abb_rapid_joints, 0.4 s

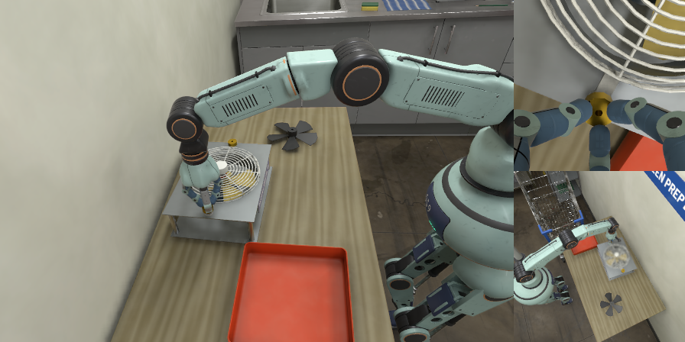R joints -6 60 43 -1 71 -165, 676 75 939, 0 0 -100, -99 15 0, 15, tips 0 -15 147, 13 8 146, -14 8 147. Torso joints 303. Base. Camera 449 660 1563, 11 -75 -65, -99 -9 -7
MoveAbsJ [-6.2,60.4,43.0,-0.6,70.9,-165.3], vmax, fine, tool0;
g_MoveTo 15.1;
Set_thumb [0.0,-15.4,146.8];
Set_index [12.8,8.4,146.4];
Set_middle [-13.5,8.1,147.0];
Set_torso [303.4];
Set_base [0.0,0.0,0.0];

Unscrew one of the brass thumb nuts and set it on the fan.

MoveAbsJ [-6.2,60.9,42.7,-0.5,70.7,-169.2], vmax, fine, tool0;
g_MoveTo 15.8;
Set_thumb [0.0,-15.3,146.5];
Set_index [15.8,5.5,147.4];
Set_middle [-13.2,8.6,146.9];
Set_base [0.1,0.0,0.0];
